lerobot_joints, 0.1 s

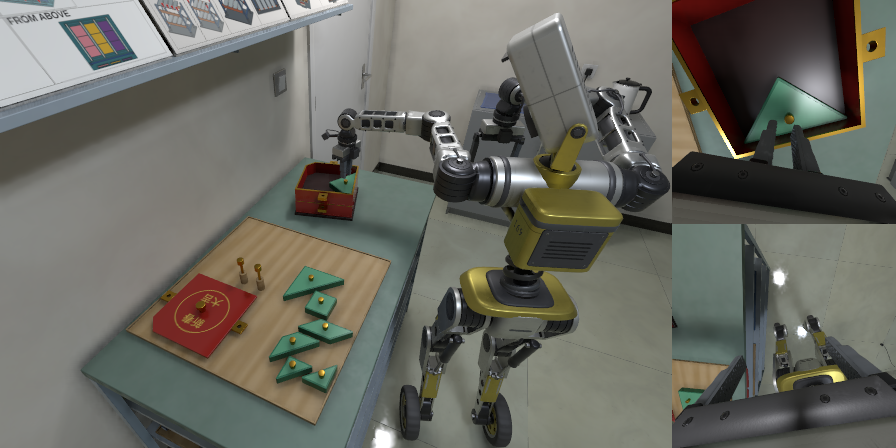R joints 110 5 -77 106 -67 98 -75, 275 52 1153, 0 0 -100, 0 -100 0, 110. L joints 93 -3 95 81 86 85 -22, 429 503 993, 0 0 -100, 82 -57 0, 21. Torso joints 456. Base. Camera -727 479 1664, 78 4 -62, 6 -100 2
{"right_j1.pos": 109.8, "right_j2.pos": 4.7, "right_j3.pos": -77.2, "right_j4.pos": 105.7, "right_j5.pos": -66.9, "right_j6.pos": 97.8, "right_j7.pos": -75.2, "right_grip.pos": 100, "left_j1.pos": 93.2, "left_j2.pos": -3.1, "left_j3.pos": 95.5, "left_j4.pos": 81.0, "left_j5.pos": 86.1, "left_j6.pos": 85.2, "left_j7.pos": -22.3, "left_grip.pos": 19, "t1.pos": 456.1, "forward.pos": 0.0, "left.pos": 0.0, "turn_left.pos": 0.0}

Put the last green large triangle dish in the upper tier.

{"right_j1.pos": 109.8, "right_j2.pos": 4.7, "right_j3.pos": -77.2, "right_j4.pos": 105.7, "right_j5.pos": -66.9, "right_j6.pos": 97.8, "right_j7.pos": -75.2, "right_grip.pos": 100, "left_j1.pos": 94.2, "left_j2.pos": -3.3, "left_j3.pos": 94.8, "left_j4.pos": 89.0, "left_j5.pos": 85.8, "left_j6.pos": 85.5, "left_j7.pos": -25.5, "left_grip.pos": 23, "t1.pos": 456.0, "forward.pos": 0.0, "left.pos": 0.0, "turn_left.pos": 0.0}
